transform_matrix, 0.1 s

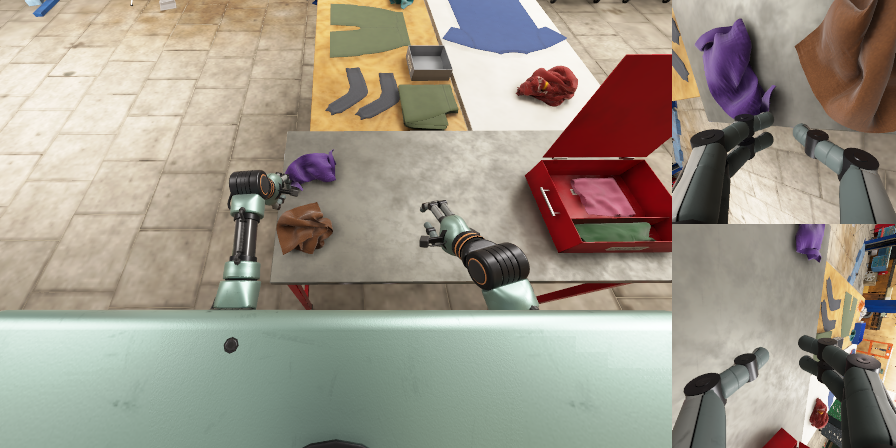R 420 -240 1071, 75 16 -64, 63 14 76, 30, tips 0 -24 145, 12 23 147, -12 23 146. L 572 169 966, 51 -12 -85, -83 20 -52, 19, tips 0 18 144, 12 -18 146, -12 -18 146. Base. Head 0 63. Camera 115 -1 1637, 45 0 -89, 0 -100 0
right matrix: -0.207 0.630 0.749 0.420 0.978 0.135 0.157 -0.240 -0.003 0.765 -0.644 1.071; gripper: 0.030; thumb: 0.000 -0.024 0.145; index: 0.012 0.023 0.147; middle: -0.012 0.023 0.146
left matrix: -0.237 -0.829 0.506 0.572 -0.971 0.203 -0.123 0.169 -0.001 -0.521 -0.854 0.966; gripper: 0.019; thumb: 0.000 0.018 0.144; index: 0.012 -0.018 0.146; middle: -0.012 -0.018 0.146
base: 0.000 0.000 0.000
head: 0.001 1.101

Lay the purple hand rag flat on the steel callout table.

right matrix: -0.207 0.629 0.749 0.420 0.978 0.137 0.156 -0.240 -0.004 0.765 -0.644 1.071
left matrix: -0.242 -0.856 0.457 0.600 -0.970 0.214 -0.113 0.157 -0.001 -0.470 -0.882 0.947; gripper: 0.026; thumb: 0.000 0.022 0.146; index: 0.012 -0.021 0.147; middle: -0.012 -0.021 0.147
head: -0.001 1.100
